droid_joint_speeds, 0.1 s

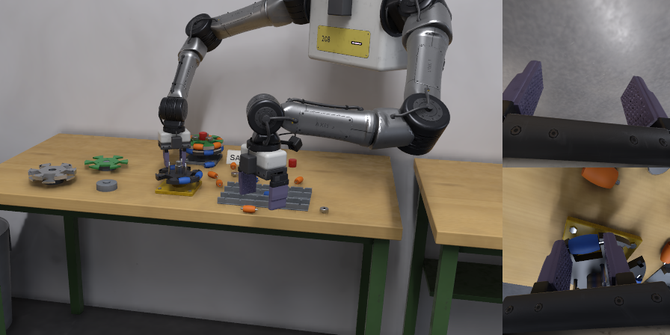R joints 58 63 -103 96 66 -51 -30, 402 -406 70, 1 0 -100, -96 29 -1, 40. L joints 44 37 -46 85 54 -97 32, 563 289 210, 0 0 -100, 0 100 0, 94. Torso joints 531. Base. Camera 1256 1223 645, -55 -78 -31, -82 57 2

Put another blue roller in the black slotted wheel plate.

[0.04, 0.05, 0.02, 0.08, 0.01, -0.06, 0.01, 0.58, 0.00, 0.00, 0.00, 0.00, 0.00, 0.00, 0.00, 0.00, 0.000, 0.000, 0.000, 0.00]
